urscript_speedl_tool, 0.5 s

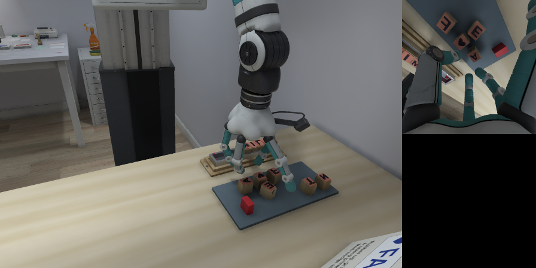R 114 362 471, 0 100 0, -93 0 -38, 35, tips 0 -35 147, 111 -36 130, 12 17 147, -12 17 147, -111 -36 130. Camera 441, 2 52 85, 100 -4 0

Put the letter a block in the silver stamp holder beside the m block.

speedl(in_tool([0.027, 0.019, 0.026, 0.00, 0.01, 0.03]), a=5)
rq_move(198)
set_thumb([0.000, 0.000, 0.000])
set_index([0.000, 0.000, 0.000])
set_middle([0.000, 0.000, 0.000])
set_ring([0.000, 0.000, 0.000])
set_little([0.000, 0.000, 0.000])
